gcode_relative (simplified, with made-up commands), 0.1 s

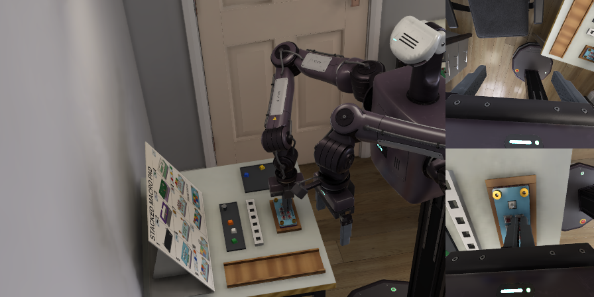R 330 -256 44, 0 0 -100, -98 22 0, 3. L 403 192 442, 0 0 -100, 0 -100 0, 110. Base. Camera 877 1077 1532, -20 -74 -65, -94 33 -9

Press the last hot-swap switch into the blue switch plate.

T1 G91 G1 X-0.1 Y0.2 Z-1.0 A0.0 B0.0 C0.0 S0.2
